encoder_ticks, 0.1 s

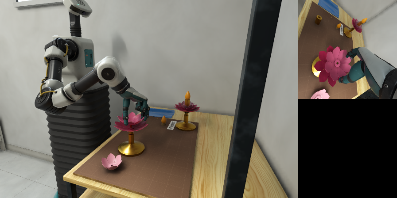R joints 26 41 104 63 -92 -43, 502 -364 156, 14 -14 -98, 57 82 -3, 71, tips 14 0 125, 24 87 125, 6 85 125, -10 43 56, -22 42 51. Torso joints 387. Base. Camera 696 -953 407, -23 94 -26, 97 24 1
2338,2517,3230,2770,1004,1564,71,14,0,125,24,87,125,6,85,125,-10,43,56,-22,42,51,387,0,0,2048

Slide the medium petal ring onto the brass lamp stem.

2328,2514,3225,2765,1014,1556,56,16,11,126,23,78,125,6,83,125,-10,44,55,-21,42,51,387,0,0,2048
